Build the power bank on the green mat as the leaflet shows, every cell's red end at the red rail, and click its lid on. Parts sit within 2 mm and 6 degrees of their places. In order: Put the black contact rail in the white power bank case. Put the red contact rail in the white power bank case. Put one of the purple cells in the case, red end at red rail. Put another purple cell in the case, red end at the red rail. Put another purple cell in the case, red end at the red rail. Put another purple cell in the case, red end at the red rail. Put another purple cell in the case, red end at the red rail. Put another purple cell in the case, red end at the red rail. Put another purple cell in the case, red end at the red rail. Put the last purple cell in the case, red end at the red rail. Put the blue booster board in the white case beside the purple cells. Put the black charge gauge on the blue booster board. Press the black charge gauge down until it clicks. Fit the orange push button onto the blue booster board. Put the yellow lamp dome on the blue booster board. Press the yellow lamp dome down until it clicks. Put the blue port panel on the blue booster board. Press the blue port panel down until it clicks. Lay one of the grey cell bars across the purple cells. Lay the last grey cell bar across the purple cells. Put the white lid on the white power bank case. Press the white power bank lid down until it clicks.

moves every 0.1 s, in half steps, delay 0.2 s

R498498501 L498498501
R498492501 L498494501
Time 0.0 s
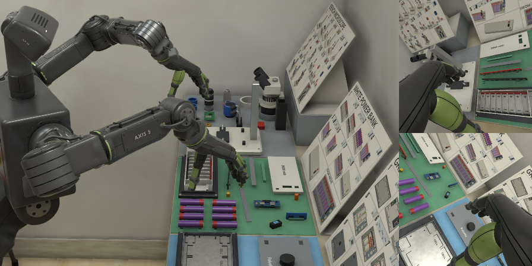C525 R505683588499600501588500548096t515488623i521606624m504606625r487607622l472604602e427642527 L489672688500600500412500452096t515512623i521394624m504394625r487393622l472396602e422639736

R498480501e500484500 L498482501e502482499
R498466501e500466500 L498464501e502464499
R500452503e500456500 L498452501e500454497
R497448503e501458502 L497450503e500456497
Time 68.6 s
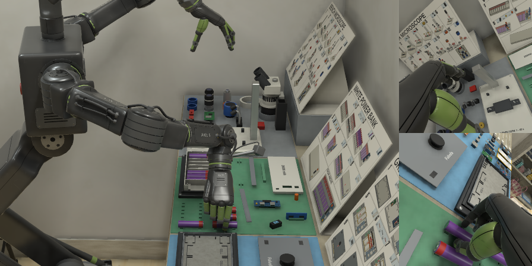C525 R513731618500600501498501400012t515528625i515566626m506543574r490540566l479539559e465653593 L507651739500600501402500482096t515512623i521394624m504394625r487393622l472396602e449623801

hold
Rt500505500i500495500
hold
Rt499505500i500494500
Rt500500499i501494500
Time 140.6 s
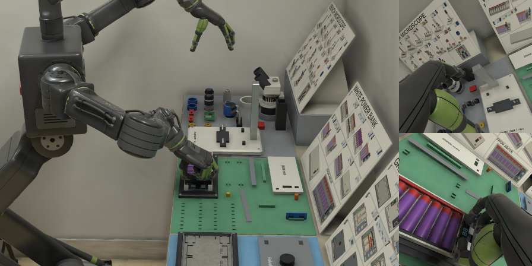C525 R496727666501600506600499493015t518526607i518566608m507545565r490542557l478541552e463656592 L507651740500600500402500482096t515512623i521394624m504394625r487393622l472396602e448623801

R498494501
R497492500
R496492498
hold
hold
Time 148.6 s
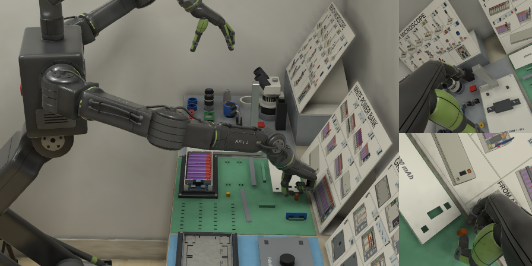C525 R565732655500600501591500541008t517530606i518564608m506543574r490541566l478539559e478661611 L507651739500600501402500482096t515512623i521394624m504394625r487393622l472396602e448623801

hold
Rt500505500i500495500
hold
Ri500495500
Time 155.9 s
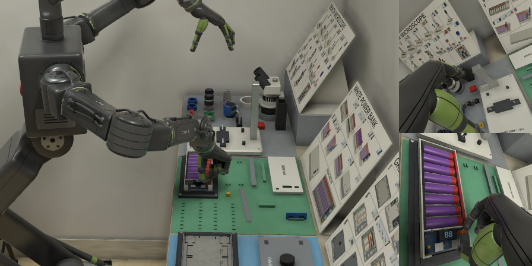C525 R503727666493599493558510580000t517534607i519555608m506544568r490542560l478540555e458653586 L507651739500600501402500482096t515512623i521394624m504394625r487393622l472396602e448623801

R497512500t501507497i501494497m500500497r500501497
R497514500i501493497l500501498
R496514498t501509496i501493497m500501498r500501498
R494514500i501492496m500501498
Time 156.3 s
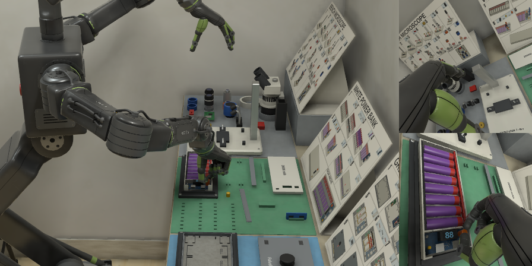C525 R503727666494600493559509580000t517534606i519555608m507544566r490542558l478541553e458653586 L507651739500600501402500482096t515512623i521394624m504394625r487393622l472396602e448623801

Rt502511495l500500499
hold
hold
R497506500498500501500t501506498i501496498
R498498501500500500500t499500500i500499500
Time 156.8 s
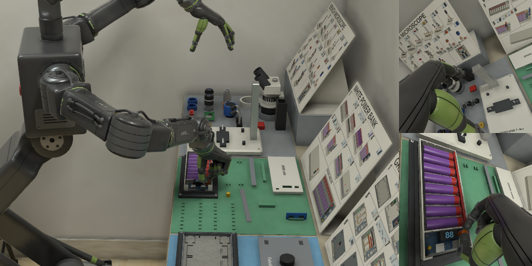C525 R503727666494600494559509581001t517534607i519555607m507545563r490543556l478542551e458653586 L507651739500600501402500482096t515512623i521394624m504394625r487393622l472396602e449623801

Rt500498500i500502500
R497496503t500495501i499505500
R496492501t500494500i499509500m500499503r500499502l500500501
R498484501t501497500i499508500m500499507r500500504l500499503
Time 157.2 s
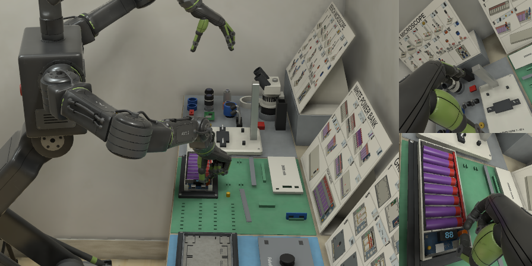C525 R503727666494600494559509581002t517533607i519555607m507545563r490543556l478541551e458653586 L507651739500600501402500482096t515512623i521394624m504394625r487393622l472396602e448623801

R500472500500510500500t501501499m500498507r500499504l501497504
R502462499502524499500i500501500m500500506l501498505
R508464493502542499500m500500505r500497504l501500503e493488495
R512472490500560497500r500498504l500500503e501490502
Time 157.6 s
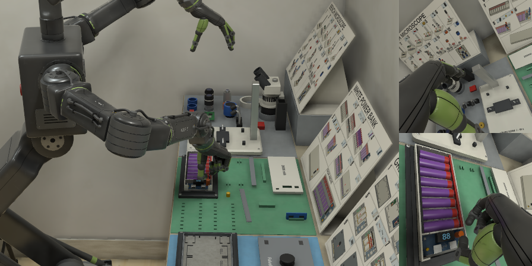C525 R503723666494600494563509577009t517529607i518564607m507543570r490542560l478539554e457652586 L507651739500600501402500482096t515512623i521394624m504394625r487393622l472396602e448623801

R514480488500568497500r500499504
R516486488502570496500l500500502
R518494487500570497500r500500502
R518496487500570497500l501500501
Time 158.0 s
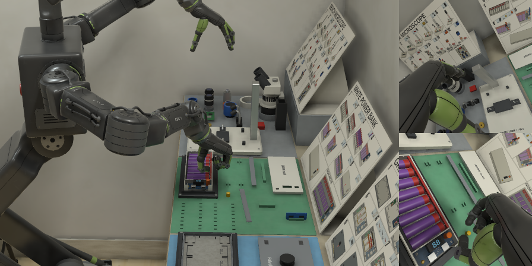C525 R507718664494600498590507543008t518530606i518564607m507543574r490540565l478539558e456651585 L507651739500600501402500482096t515512623i521394624m504394625r487393622l472396602e448623801

R515500490500570497500e536500532
R514502488500570497500
R514506488497570497500
R513510491497570497500
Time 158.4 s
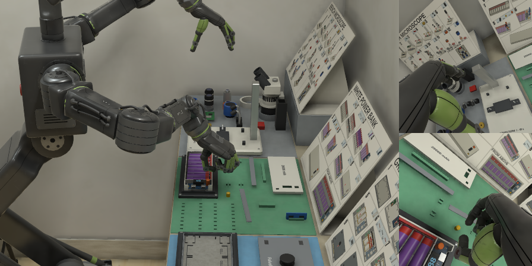C525 R511718661495600502600505491008t518530606i518564607m507543574r490540566l479539559e462652590 L507651739500600501402500482096t515512623i521394624m504394625r487393622l472396602e448623801

R510516494497570497500
R508520493496570498500e543516556
R505524496497570500500e539514554
R502528499499564498500
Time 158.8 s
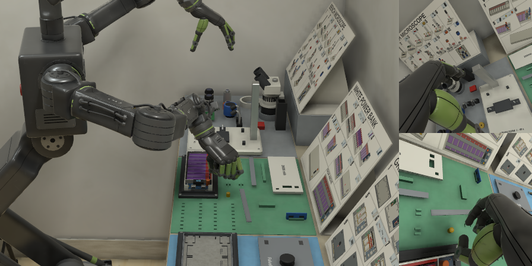C525 R514721658498600502581503442008t518530606i518564607m507543574r490540566l479539559e470655599 L507651739500600501402500482096t515512623i521394624m504394625r487393622l472396602e448623801

R500530500497546497500
R497528500497528500500
R497516500
hold
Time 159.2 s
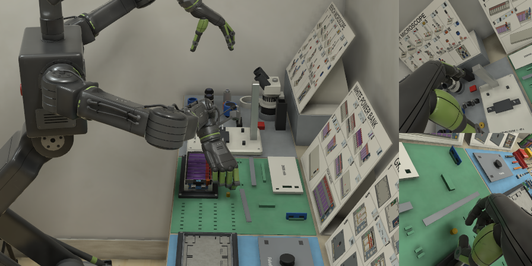C525 R515728658500600501551501414008t518530606i518564607m507543574r490540566l479539559e477659609 L507651740500600501402500482096t515512623i521394624m504394625r487393622l472396602e448623801

R498498501500500500500
hold
R498500501
R505508503
R510514505
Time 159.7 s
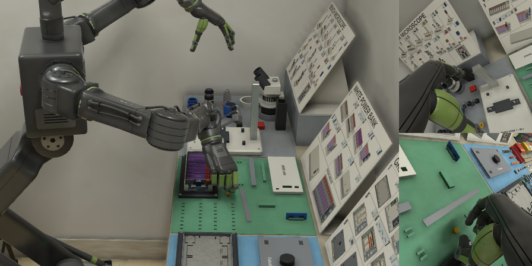C525 R515729658499600500549501413008t518530606i518564607m507543574r490540566l479539559e478661611 L507651740500600501402500482096t515512623i521394624m504394625r487393622l472396602e448623801

R507516505
R503516503
R500508500
hold
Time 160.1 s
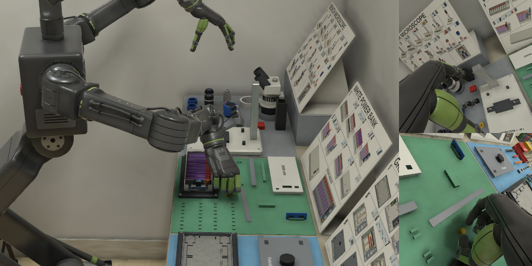C525 R517733659499600500549501413008t518530606i518564607m507543574r490540566l479539559e478662612 L507651740500600500402500482096t515512623i521394624m504394625r487393622l472396602e448623801

hold
Rt500505500i500496500
hold
Ri501495500
Ri501495500
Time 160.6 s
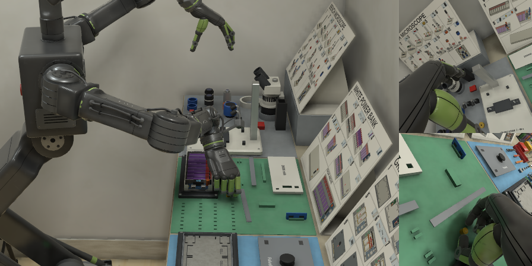C525 R517733659499600500549501413007t518531606i518563607m507543574r490540566l479539559e478663613 L507651740500600501402500482096t515512623i521394624m504394625r487393622l472396602e448623801

Rt500501500i501495500
Rt500497500i500495500
Rt500498500i500499500
Rt500502498i500499498m500500499r500500498l500500499
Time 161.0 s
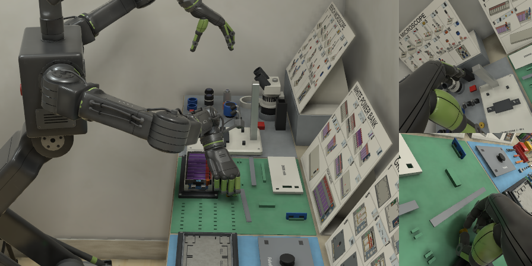C525 R517733659499600501549501413000t518535606i519557608m507543574r490540566l479539559e478663612 L507651740500600500402500482096t515512623i521394624m504394625r487393622l472396602e448623801

Rt500505498i500497498m500500497r500500497l500500497
hold
Ri501496499m500500497r500500497l501500497
Rm500500497r500500497
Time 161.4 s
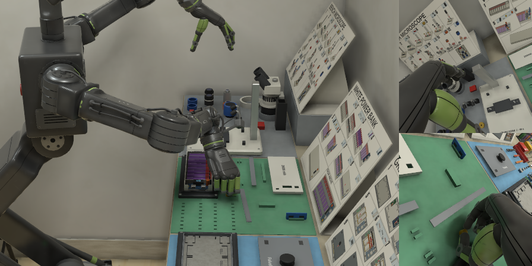C525 R517733659499600501549501413000t518534606i519556607m507543573r490540565l479539558e478663612 L507651740500600500402500482096t515512623i521394624m504394625r487393622l472396602e448623801

Rm500500497r500500497l500501498
Rm500500497r500500497l500501498
hold
Rm500500497r500501498l500501498
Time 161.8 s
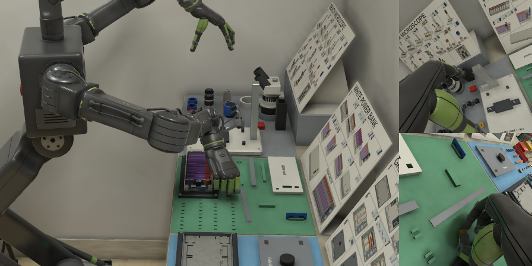C525 R517733659499600501549501413000t517534606i519555608m507543569r491540561l479539555e478663612 L507651740500600500402500482096t515512623i521394624m504394625r487393622l472396602e448623801

hold
R498500501
Ri500496498m500501499r499501499
hold
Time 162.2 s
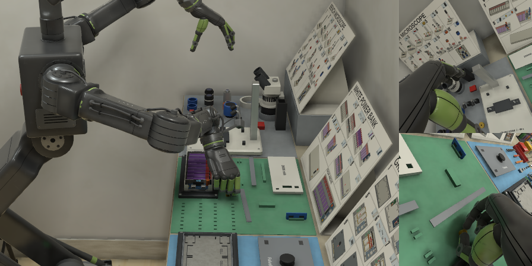C525 R517733659499600501549501413000t517534606i519555608m507544565r491541558l479541552e478663612 L507651740500600500402500482096t515512623i521394624m504394625r487393622l472396602e448623801

hold
R497482500
R496462501500498500500
R491442502503492500500e495470485
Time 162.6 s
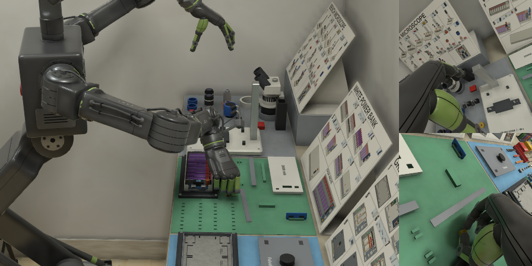C525 R517733659499600500549501413001t517534606i519555608m507544564r490541558l479541552e478663613 L507651740500600500402500482096t515512623i521394624m504394625r487393622l472396602e448623801

R479432503505484503500e488460471
R451436505508470506500e477466459
R427454507512458508500e467476449
R417476511513456509500
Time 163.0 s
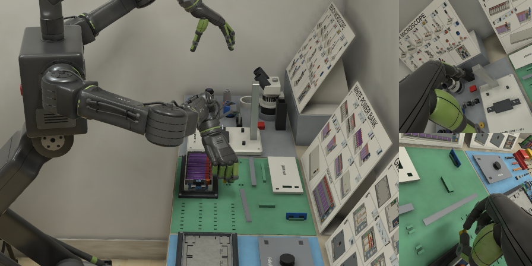C525 R513721659498600503557504418001t517534606i519556608m507544564r490541558l479541552e477657609 L507651740500600500402500482096t515512623i521394624m504394625r487393622l472396602e448623801

R418496510510460512500
R433512511508466512500
R447526509505474509500
R466532506504482505500
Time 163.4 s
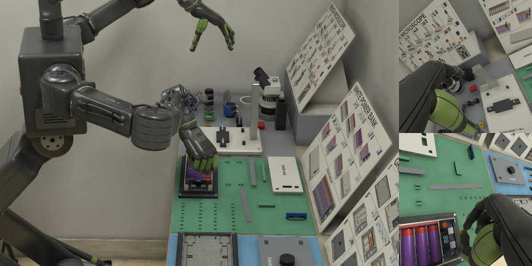C525 R496717661488599509579515440001t517534606i519555608m507544564r490541558l479541552e469654598 L507651739500600500402500482096t515512623i521394624m504394625r487393622l472396602e448623801

R484530503503490503500
R496518501
hold
hold
